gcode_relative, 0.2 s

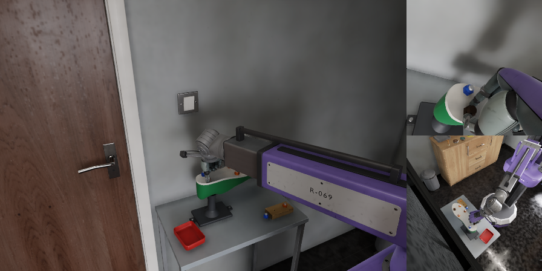R 708 117 205, -2 -1 -100, 87 -50 -1, 0, tips 16 34 121, 16 62 122, 7 32 77, -9 29 70, -17 30 60. Base. Camera -53 488 755, 83 -39 -41, -43 -90 -2

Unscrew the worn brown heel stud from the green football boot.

G91 G1 X-0.5 Y0.3 Z-0.6 A0.2 B0.0 C22.8 S0.0
M100 (middle) 0.0 -0.4 -2.4
M100 (ring) 0.1 -0.2 -2.2
M100 (little) 0.0 0.6 -1.6
